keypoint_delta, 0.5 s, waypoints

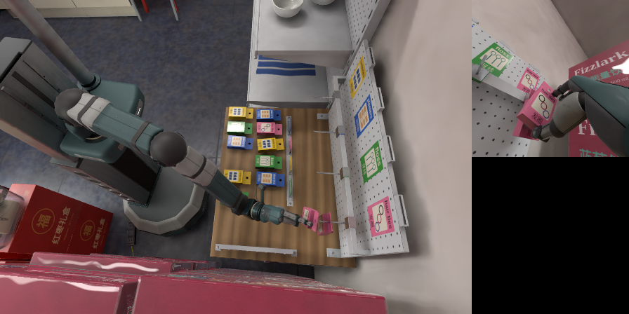R 158 798 131, 96 13 -24, 4 -94 -34, 51, tips 15 5 125, 15 97 126, 7 44 65. Base. Camera 981, -7 91 41, 100 7 0

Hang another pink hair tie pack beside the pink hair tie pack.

R512508499500483491498510504t500505500i500496501m500500500 B500500500
